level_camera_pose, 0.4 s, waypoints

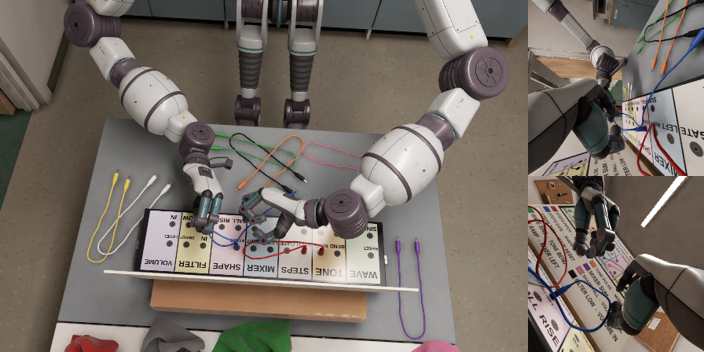R -123 1036 340, -17 37 -91, 38 -83 -41, 12, tips 24 35 133, 26 81 135, 8 54 93. L -10 1045 357, -67 62 -40, 59 13 -80, 11, tips 24 -36 133, 26 -81 136, 8 -54 93. Base. Camera 1194, 2 90 43, 100 -3 0
R469759335483537409538417459012t500500500i500500500m500500500 L498761339433562460559513420011t500500500i500500500m500500500 B500500500

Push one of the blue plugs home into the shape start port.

R476761330484550415547428449012 L502761345451582471563510423012
